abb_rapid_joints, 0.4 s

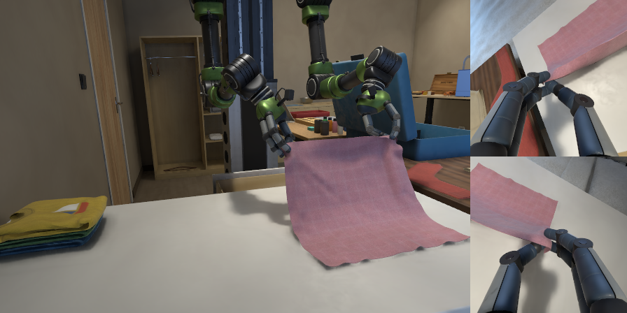R joints 3 0 107 36 -88 53, 583 -181 987, 65 -1 -76, 32 -90 29, 0, tips 0 -6 145, 12 2 146, -12 2 146. L joints -4 6 102 30 -96 44, 599 129 991, 65 -6 -76, -56 -72 -42, 0, tips 0 3 145, 12 -6 148, -12 0 146. Torso joints 748. Base. Camera 1226 -517 1149, -92 30 -24, 32 95 -4
T_ROB_R: MoveAbsJ [3.2,0.1,106.6,36.0,-88.0,53.5], vmax, fine, tool0;
T_ROB_R: g_MoveTo 0.0;
T_ROB_R: Set_thumb [0.0,-5.9,144.7];
T_ROB_R: Set_index [11.5,1.6,145.8];
T_ROB_R: Set_middle [-11.5,1.9,146.5];
T_ROB_L: MoveAbsJ [-3.8,5.6,102.4,30.2,-95.5,44.0], vmax, fine, tool0;
T_ROB_L: g_MoveTo 0.0;
T_ROB_L: Set_thumb [0.0,2.7,145.4];
T_ROB_L: Set_index [11.5,-6.0,148.0];
T_ROB_L: Set_middle [-11.5,0.4,145.8];
Set_torso [748.5];
Set_base [0.0,0.0,0.0];

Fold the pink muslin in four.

T_ROB_R: MoveAbsJ [3.0,-8.4,107.6,36.3,-83.7,50.4], vmax, fine, tool0;
T_ROB_R: Set_thumb [0.0,17.2,131.0];
T_ROB_R: Set_index [11.5,-15.2,136.0];
T_ROB_R: Set_middle [-11.5,-17.9,135.5];
T_ROB_L: MoveAbsJ [-3.7,-3.2,104.5,29.9,-91.4,41.5], vmax, fine, tool0;
T_ROB_L: Set_thumb [0.0,-21.5,130.7];
T_ROB_L: Set_index [11.5,17.3,135.6];
T_ROB_L: Set_middle [-11.5,17.3,135.8];
Set_base [-0.1,-0.1,0.0];
